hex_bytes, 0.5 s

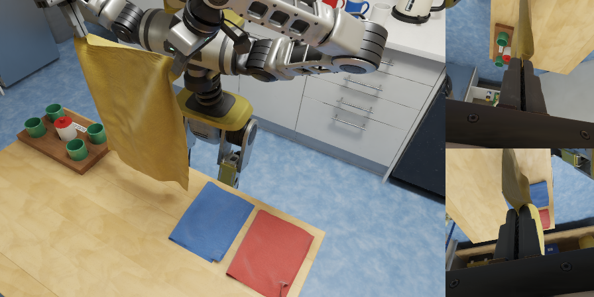R -326 389 744, 23 96 -14, 51 0 86, 2. L -86 390 601, -40 89 24, -51 0 -86, 2. Base. Camera 1691, 1 72 69, 100 -1 0

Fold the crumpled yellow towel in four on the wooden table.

7F67FD804800800800FFF8057FA7FF800800800FFF6A280E73D
